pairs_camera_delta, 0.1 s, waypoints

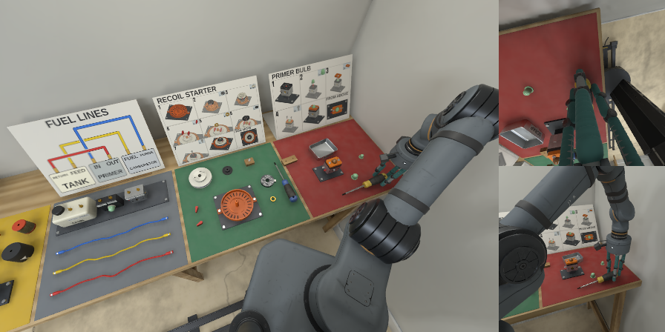R 555 48 850, 0 54 84, 77 53 -34, 41. Camera 772, 0 -54 -84

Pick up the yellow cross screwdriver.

position x=-11 y=-17 z=-34 rotation rx=+0.0 ry=+0.1 rz=+0.1 grip=-1
